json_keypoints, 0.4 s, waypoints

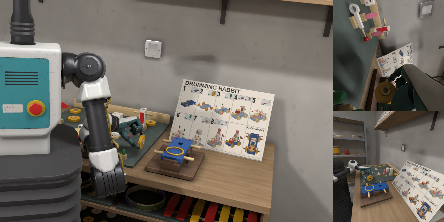R 234 -419 83, -19 -70 -69, 79 -53 32, 33, tips 15 14 124, 15 78 126, 7 45 63, -10 43 56, -22 42 51. Base. Camera -1136 -70 690, 90 -29 -32, -28 -96 9
{"arm": {"points": [256.7, -335.9, 165.8, 212.9, -405.3, 74.4, 254.3, -433.3, 91.0], "thumb": [15.2, 13.9, 124.3], "index": [15.3, 78.5, 125.5], "middle": [6.6, 44.6, 62.7], "ring": [-10.1, 43.2, 55.8], "little": [-22.2, 42.1, 50.9]}, "base": [0.0, 0.0, 0.000]}

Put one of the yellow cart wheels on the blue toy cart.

{"arm": {"points": [203.7, -350.8, 142.9, 160.5, -432.3, 63.8, 190.0, -451.7, 76.7], "thumb": [16.2, 32.9, 121.3], "index": [17.1, 59.5, 122.5], "ring": [-10.2, 43.4, 55.7], "little": [-21.9, 42.1, 51.0]}, "base": [0.0, 0.1, 0.000]}
